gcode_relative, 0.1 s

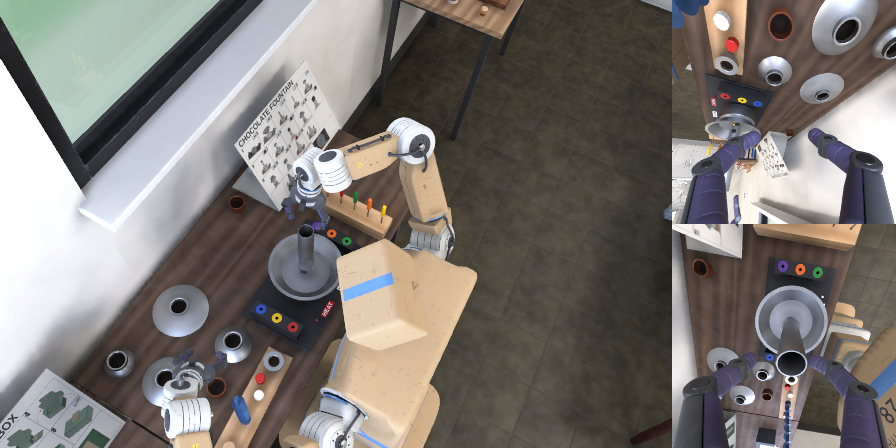R 349 -167 348, 4 6 -100, -99 -12 -5, 60, tips 0 -39 146, 0 38 146. L 391 244 269, 28 -58 -77, 90 44 0, 55, tips 0 36 146, 0 -35 146. Base. Camera -33 489 1647, 20 -46 -87, -87 -48 5

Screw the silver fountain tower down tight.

T1 G91 G1 X-3.4 Y5.3 Z-1.6 A-1.1 B0.3 C2.2 S60.1
T2 G91 G1 X2.5 Y14.7 Z-0.9 A-0.3 B-0.1 C1.0 S55.4
